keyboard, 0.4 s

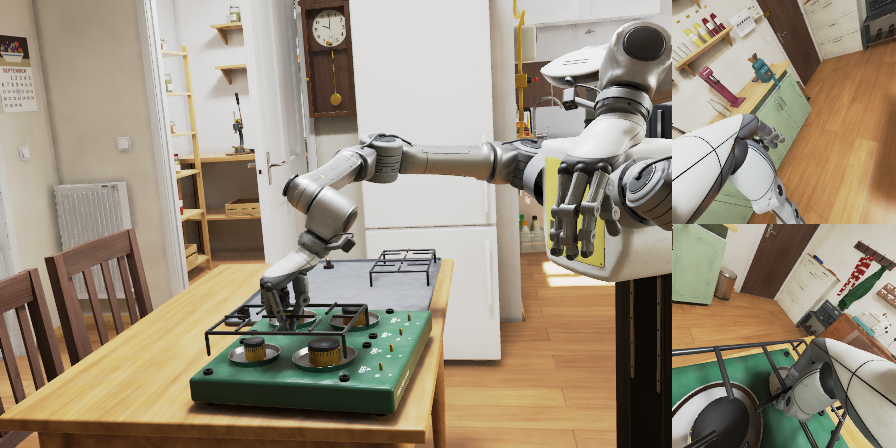R -124 415 1245, -4 100 1, -95 -3 -32, 0, tips 17 43 134, 19 53 135, 7 48 68, -11 47 60. L 292 188 826, 0 100 1, 69 0 72, 104, tips 9 10 133, 25 -112 135, 6 -113 135, -11 -113 131. Base. Camera 539, -1 18 98, 100 8 0

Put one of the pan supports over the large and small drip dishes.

R> a1 f16 s5 q1
